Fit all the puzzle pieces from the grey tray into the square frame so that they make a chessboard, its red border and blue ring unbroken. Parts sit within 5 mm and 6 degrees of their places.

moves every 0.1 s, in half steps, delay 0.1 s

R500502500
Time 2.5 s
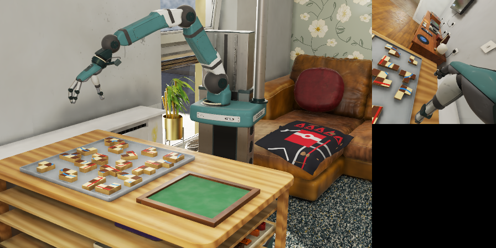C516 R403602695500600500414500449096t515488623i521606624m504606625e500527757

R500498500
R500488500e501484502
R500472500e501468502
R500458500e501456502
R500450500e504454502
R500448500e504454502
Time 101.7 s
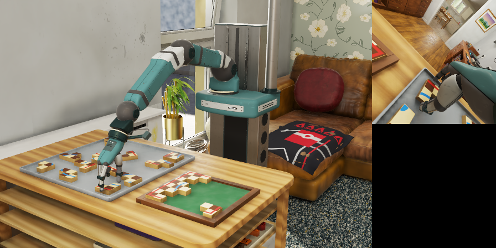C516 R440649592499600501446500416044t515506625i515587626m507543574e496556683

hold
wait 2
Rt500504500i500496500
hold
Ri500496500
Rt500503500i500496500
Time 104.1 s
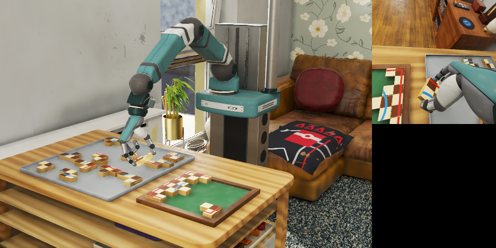C516 R467630605550586490414548480037t516510624i515581625m507544565e505535689

R596504549536582475500
R599504550539580482500
R604506549544580489500
R605506548548578498500
R610508547551576506500
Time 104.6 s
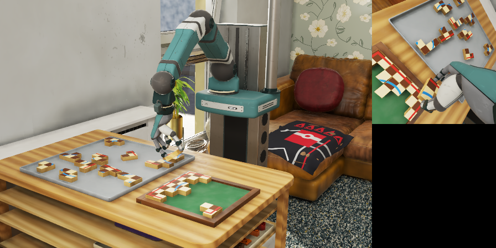C516 R492630617554581476438557553037t516510624i515581625m507544565e515529689

R611510546553572516500
R613512545556568527500
R605528541552558532500
R589552532546546534500
R559572524533530526500
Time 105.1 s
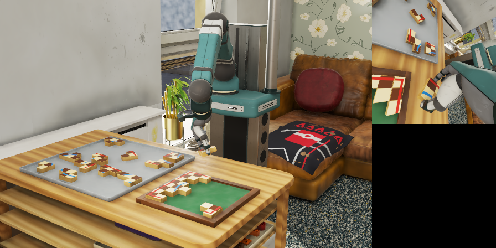C516 R519633629526596489481516597037t516511624i515581625m507544565e529532682

R525578511516514513500
R503570505
R497554502
R497534500
R499516498
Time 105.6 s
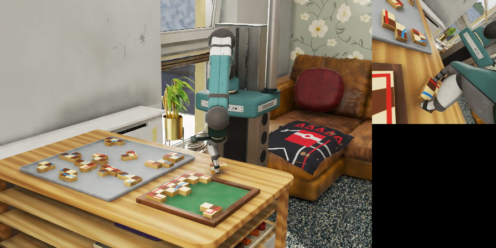C516 R527650633513599501494500600037t516510624i515581625m507544565e533545674

hold
R500502500
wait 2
Rt500503500i501497500
Rt499500500i500500501
Rt500498500i500502500
Rt500496500i500504500
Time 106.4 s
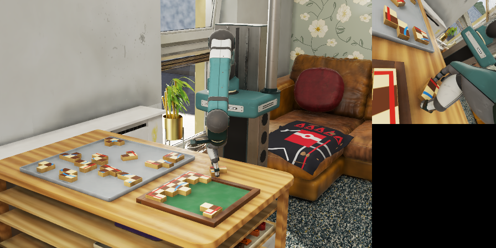C516 R526652632513599501494500600038t515510624i515582626m507544565e533546674

Rt500496500i500504499
Rt500498500i500504500m500500502
Rm500499505
Rm500500506
R500490500m500500506
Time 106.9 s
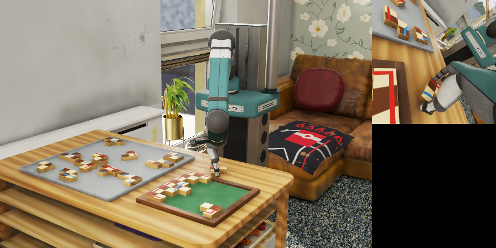C516 R526652632513599501494500600044t515506624i515587626m507544568e533546674

R500470500m500500504
R498444501m500500503
R498422501498498497500
R498426501488482486500
R495450503473460472500
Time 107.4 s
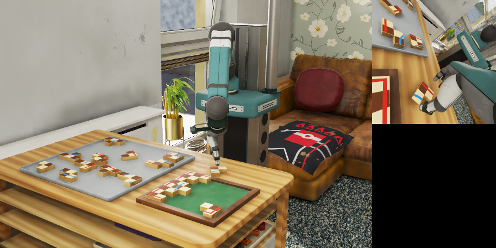C516 R526639632515599499492502600044t515506624i515587626m507544574e533540677

R492476506465442464500
R491488504460432465500
R494494502459428470500
R496498501460426475500
R497500500462424481500
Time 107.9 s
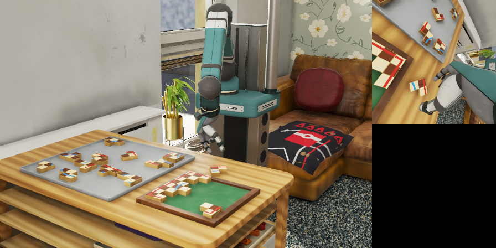C516 R526633633547587486448540575044t515506624i515587626m507544574e531523689

R498500497462422485500
R498500497463420492500
R498500497463420497500
R499500496465420503500
R502500496466420507500
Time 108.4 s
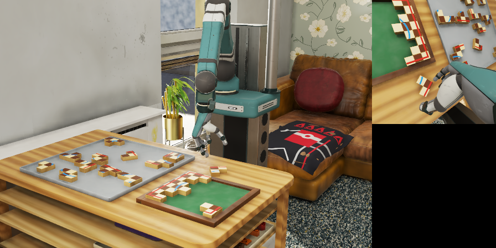C516 R525632632561579498421561509044t515506624i515587626m507544574e530516698

R502500496469420512500
R503502498470420516500
R505504497471420521500
R509504499471420525500
R507504500474422529500
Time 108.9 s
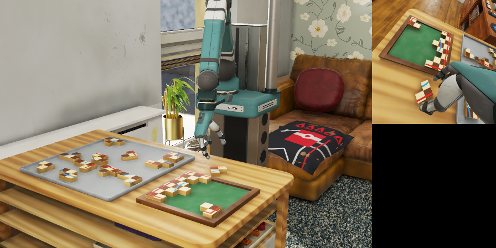C516 R526632632544589514433543439044t515506624i515587626m507544574e532511704

R508504501474424533500
R510506500474426536500
R511510502475426540500
R510522503477430541500
R508536504479438539500
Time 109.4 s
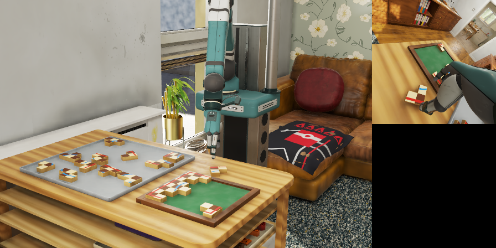C516 R526634632504599510481510402044t515506624i515587626m507544574e534509707

R508548504485456530500
R506554501492478516500
R503546500
R500526500
hold
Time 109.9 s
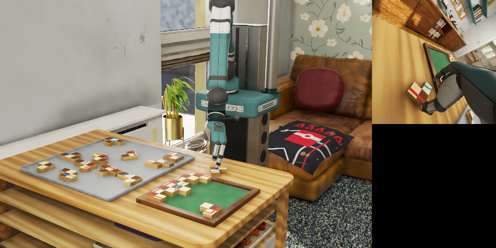C516 R527645632485599499506500400044t515506624i515587626m507544574e534514700

hold
hold
R502510499
R502520499
R502530499
R500532500
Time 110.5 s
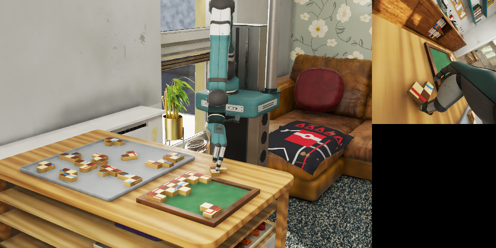C516 R527647632485599499506500400044t515506624i515587626m507544574e534516698

R500522500
hold
hold
hold
Rt500505500i500496500
hold
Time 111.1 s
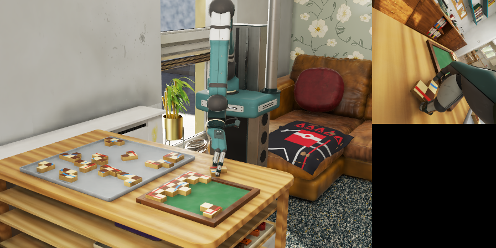C516 R527651632485599499506500400044t515506624i515587626m507544574e534518694

Rt500505500i500496500
Rt500504500i500496500
Rt500499500i500496500
Rt500502500i500498500
Rt500506500i500495500m500500497
Rt500507500
R498502501501508494500t501507500i501494500m500500497
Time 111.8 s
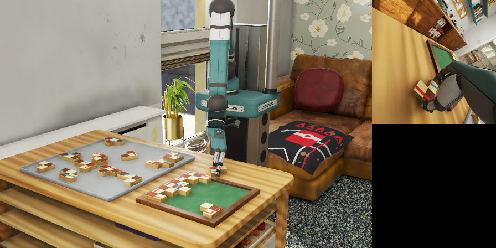C516 R527651632485599499506500400037t515511624i515582626m507544572e534518694

R496502501500524483500t500507500m500500497
R494502499498540472500i501493499m500500497
R493504500494548467500m500500497
R494504502493550466500
R493504505490552465500t501507500i500494500m500500497
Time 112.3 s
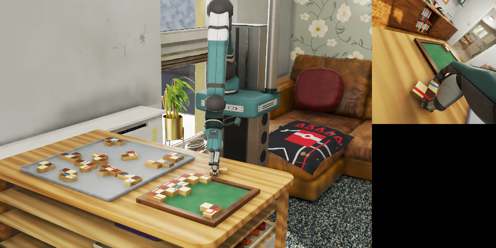C516 R527651632505600498477499403036t514512625i515582625m507544568e533518695

R493506505485552464500
R493506505480550465500
R495506506478546466500
R495506506479540471500
R496496505486524480500
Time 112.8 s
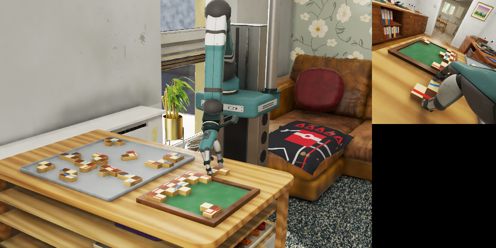C516 R526651632530592476438500421036t515512625i515582625m507544565e530520693

R498478501498504497500
R499460496506490508500
R500450486510482515500
R495458459511484512500
R489472419507490507500
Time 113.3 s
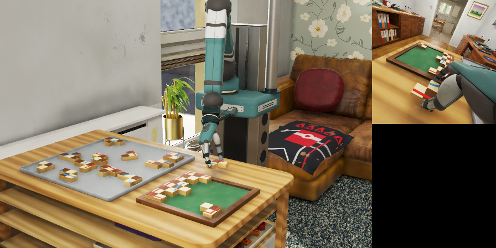C516 R526643631529593477439500420036t515512625i515582625m507544565e531515698

R483488390
R480500382
R483510400
R487518426497500500500
R492518457t501506499m500501499
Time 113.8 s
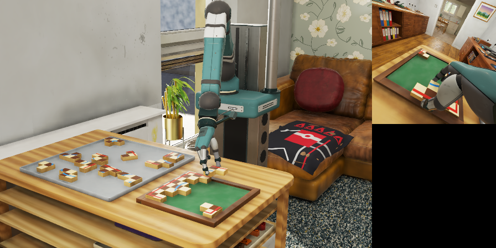C516 R522641605529594480442501419036t515512625i515582625m507544565e530521692

R496510481
hold
hold
hold
R500504503499502498500
R498508504498504497500
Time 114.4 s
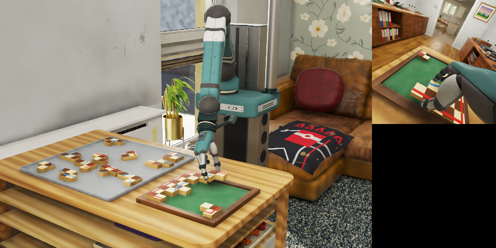C516 R521643601529594479442500419037t516512624i515582625m507545564e530525688

R498512504
R500516503
R500516500
R500516500
R500518500
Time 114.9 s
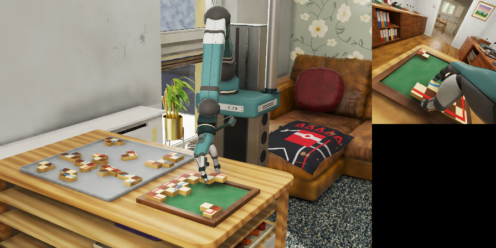C516 R521645602529593478440500420037t516512624i515582625m507545564e529526687

R500520500
R501514502
R501508502
hold
hold
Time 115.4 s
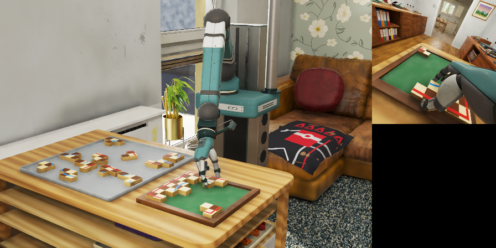C516 R521649602529593478440500420037t516512624i515582625m507545564e529528686

Rt500504500i500495500
Rt500502500i500498500
Rt500499500i500501500
Rt500497500i500503500
Rt500496500i500504500
Rt500496500
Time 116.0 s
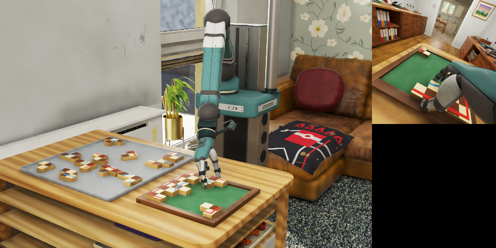C516 R521649602530593478440500420039t516511624i515584626m507545564e529528686

Ri500501500
Rt500498500
R500498500
R500480500
R496462505m500499503
R477454523503500505500m500499505
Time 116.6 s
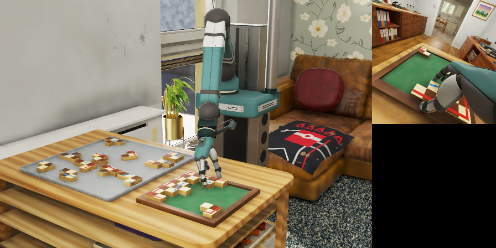C516 R521647602530593478440500420044t516507624i515587626m507545564e529527686

R454458545507498510500m500499507
R431470569509498513500t499500500m500500506
R416482582512498516500m500500504
R410492588514498517500m500500503
R409498589514498517500
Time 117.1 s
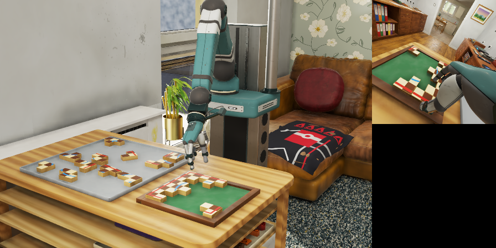C516 R508638615521596483441499419044t515507624i515587626m507544573e526517697

R407504590513496518500
R406510592514496520500
R409520589514498517500
R416526582512498516500
R435532561509498513500
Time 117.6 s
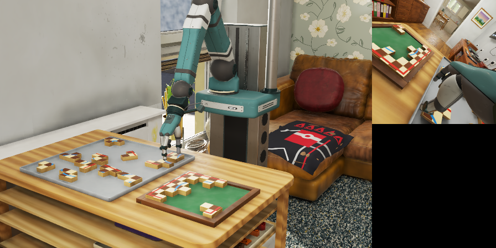C516 R486639638507600495443500418043t515507624i515587626m507544574e517513707

R457534540506498508500
R478524521
hold
R497502502500500500500
hold
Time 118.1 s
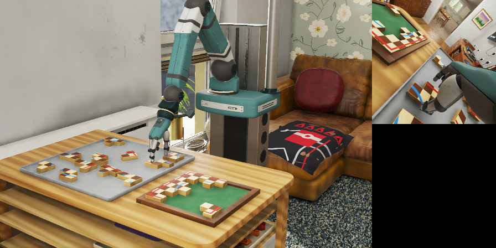C516 R476645647500600500444500417043t515507624i515587626m507544574e512515707

R499504498
R499510498
R499520498
R500528500
R500532500
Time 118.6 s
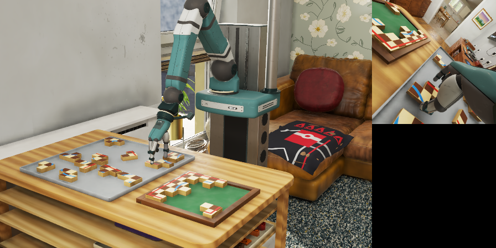C516 R476647647500600500444500417043t515507624i515587626m507544574e511516706

R500522500
hold
hold
hold
Rt500505500i500496500
hold
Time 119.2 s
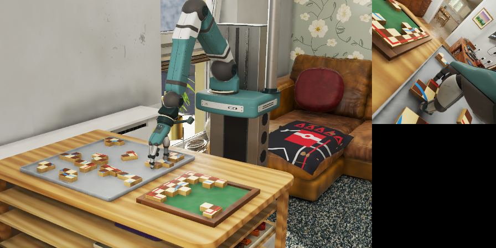C516 R476650647500600500444500417043t515507624i515587626m507544574e509519703

Ri500496500
Rt500504500i500495500
Rt500499500i500499500
Rt501504500i501496500m500500499
Rt501507500i501494500m500500497
Rt500507500
R500490500t500507500i500493500m500500497
R500470500i500493499m500500497
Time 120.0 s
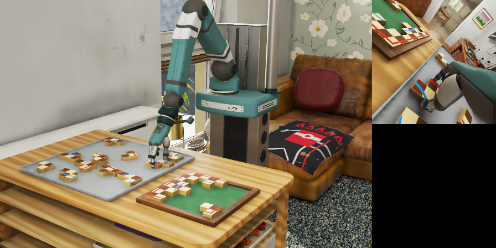C516 R476650647500600500444500417036t515511625i515582626m507544572e509519703

R500446500m500500497
R500426500m500500497
R500428497512486504500
R501446494530462511500m500500497
R501470492544442513500
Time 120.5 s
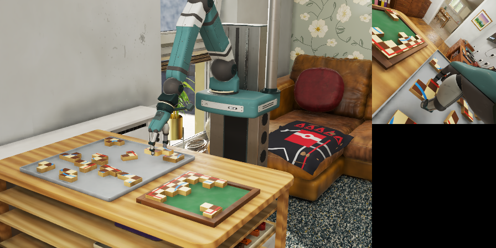C516 R476636647499600502446501416036t515511625i515581625m507544567e515511712

R501484492548432512500
R503492493546428509500
R504496495542426507500
R504500495541424505500
R503502498540424501500
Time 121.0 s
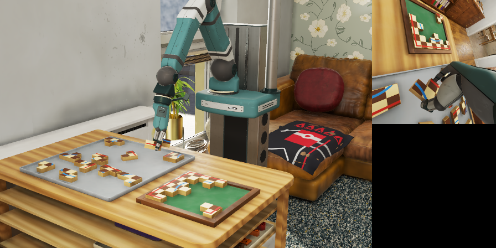C516 R475631647477592533499534406036t515511625i515581625m507544565e516511710

R502502499538424498500
R503502500535422495500
R501502502533422491500
R500504503532422487500
R500504503529422482500
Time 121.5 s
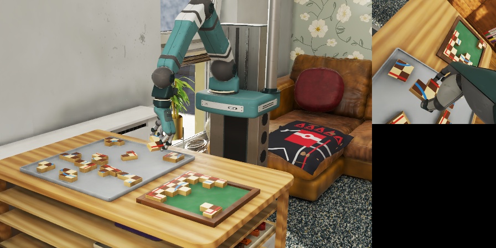C516 R475630647454581537556559442036t515511625i515581625m507544565e514517702

R500504503527422479500
R498504504526422474500
R495504503522424469500
R494506502520426466500
R494506502518426460500
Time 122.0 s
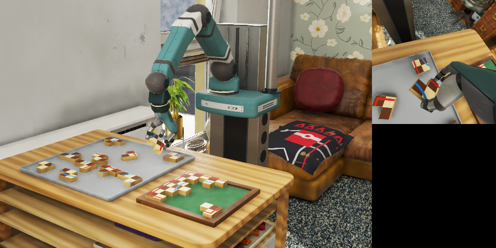C516 R474631647450584522586550507036t515511625i515581625m507544565e511525695

R494508502516428457500
R491512501514430451500
R491526501510438451500
R492546499508448455500
R496564498506464467500
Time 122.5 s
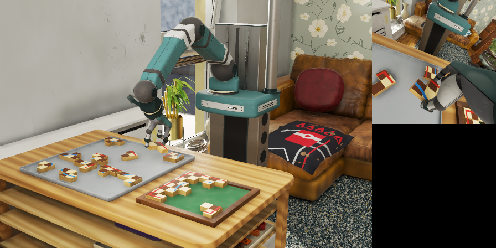C516 R473634647477597509575512564036t515511625i515581625m507544565e505537688

R499574498
R502566499499496496500
R503548500
R502530499505510507500
R502516496514526517500
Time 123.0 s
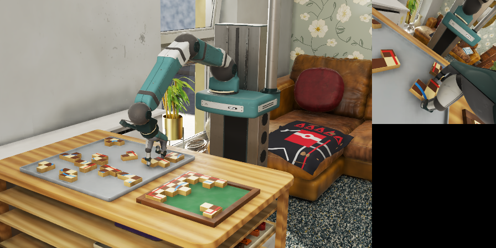C516 R473649647491599509565499576036t515511625i515581625m507544565e501551683

R504506492525538524500
R504506492534544527500
R501508492537542525500
R500508493535536522500
R500506497525524514500
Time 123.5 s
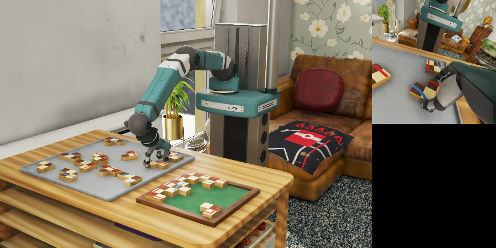C516 R473651646479591535585499553036t515511625i515581625m507544565e500564678

hold
hold
R500502500500500500500
hold
Rt500504500i500497500
Rt499500500i500499500
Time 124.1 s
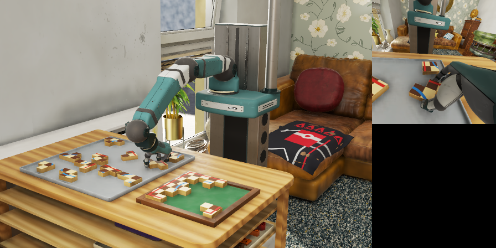C516 R473651646477585547590500544037t515511625i515582625m507544565e500572677

R499502498t500498500i500502500
Rt500496500i500504500
Rt500496500i500504500
Rt500498500i500504500m500500501
Ri500502500m500500505
Rm500500506
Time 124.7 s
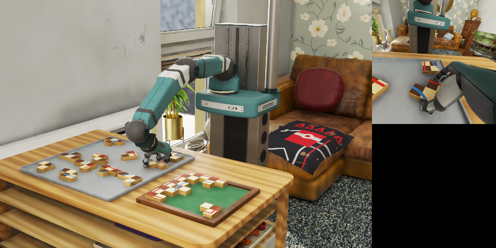C516 R473651646477585547590500544043t515507625i515587625m507544566e500572677

R500490500m500500506
R500470500
R500444500500502503500m499500503
R500422500501504504500
R500424500498516518500m500500501
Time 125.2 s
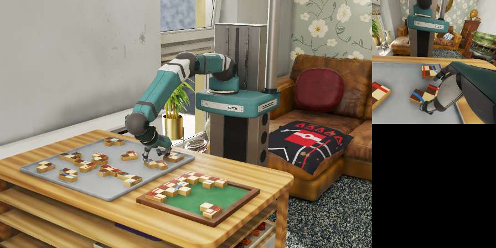C516 R473643646477585547590501543043t515507625i515587625m506543574e501567677

R503450500493536542500
R503476500490552559500
R502488499487562561500
R499494498483566556500
R497496500483568552500
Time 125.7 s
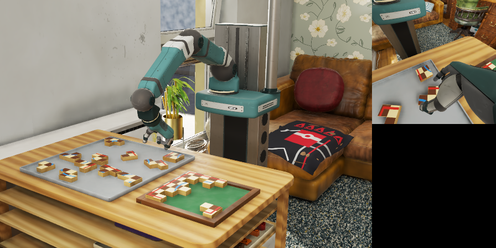C516 R473632646463576554591541505043t515507625i515587625m506544574e504547683

R496496501481572546500
R494498499478574542500
R493498500475576537500
R494498502473576534500
R494498502472578530500
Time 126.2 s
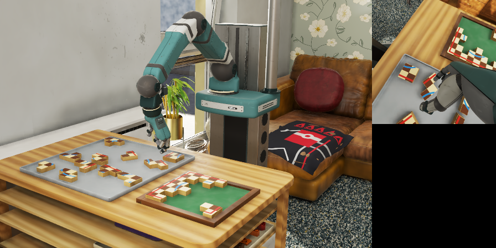C516 R473631646473574562553565446043t515507625i515587625m506544574e507531692

R494500502469578525500
R492500503466578522500
R493500505463578517500
R496500505460578513500
R497502507460578509500
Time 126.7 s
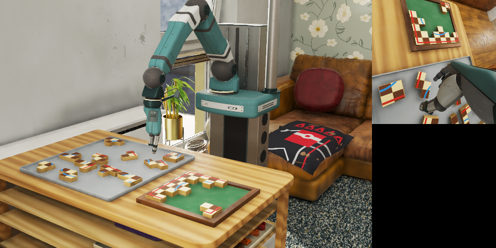C516 R473631646498587549489548413043t515507625i515587625m506544574e511518703

R496502508456576504500
R497504510452576502500
R497508510450572499500
R496512512448570495500
R498522511448564493500
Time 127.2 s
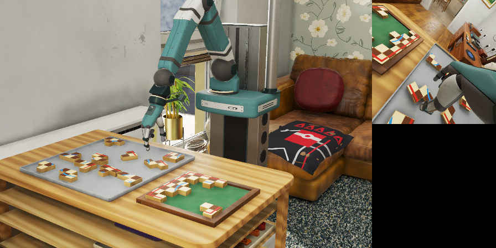C516 R473632647515599505432514428043t515507625i515587625m506544574e514510713

R498536511449558490500
R499550508461542491500
R498556504479520495500
R498546501
hold
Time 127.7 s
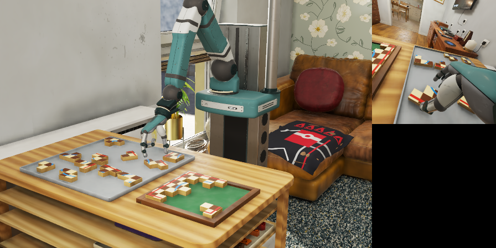C516 R473642648517593468411500455043t515507625i515587625m506544574e510514709

R500508500
R500502500
hold
R500506500
R500516500
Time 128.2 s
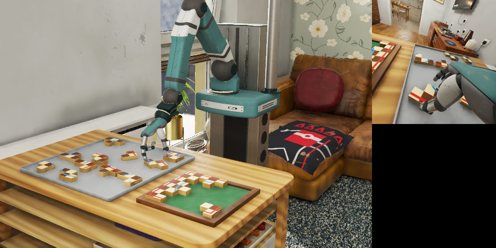C516 R472644647517593468411500455043t515507625i515587625m506544574e508516707

R499524498
R499530498
R500526500
R500516500
hold
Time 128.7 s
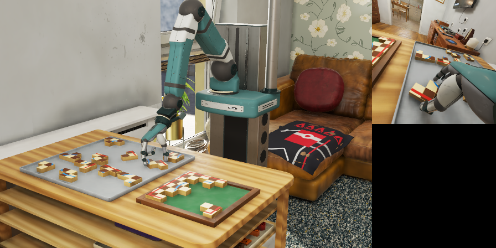C516 R472649647517593468411500455043t515507625i515587625m506544574e506520704

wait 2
Rt500503500i500494500
hold
Ri500494500
Rt500503500i500495500
Rt500499500i500499500
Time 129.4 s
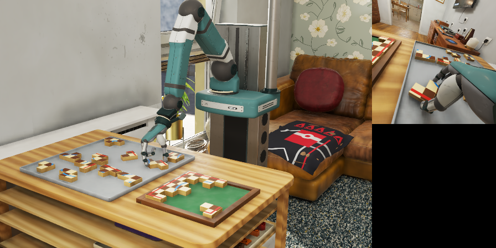C516 R472650647517593468411500455038t515509625i515581625m506544574e506520704

Rt501503500i501496500m500500499
Rt501506500i501494500m500500497
Rt500507500
R501502502493508497500i501494500m500500497
R500504503483518493500t500507499i500494499m500500497
R499506506476526490500m500500497
R500508507473526490500m500500497
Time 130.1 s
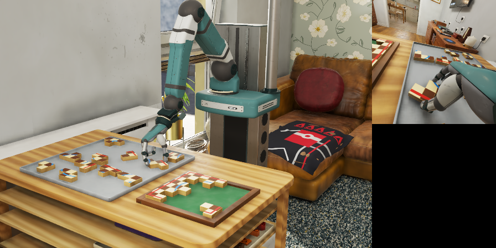C516 R472650647517591462408500460037t515510625i515580625m506544570e505521704

R501498504
R500478500501498502500i501493500m500500497
R508458487515484507500
R525444473520474508500
R551446451516468506500
